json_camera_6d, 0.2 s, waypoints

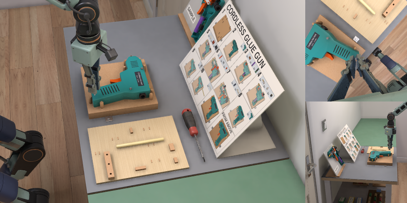R -174 -47 1326, -2 68 73, -40 66 -63, 7. Base. Camera 1880, 3 -68 -73
{"arm": {"position": [-0.174, -0.047, 1.326], "rotation": [0.917, 0.305, -0.259, -0.399, 0.664, -0.633], "gripper": 0.007}, "base": [0.000, 0.000, 0.000]}

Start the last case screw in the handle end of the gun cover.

{"arm": {"position": [-0.176, -0.051, 1.340], "rotation": [0.968, 0.200, -0.153, -0.251, 0.709, -0.659], "gripper": 0.005}, "base": [0.000, 0.000, 0.000]}
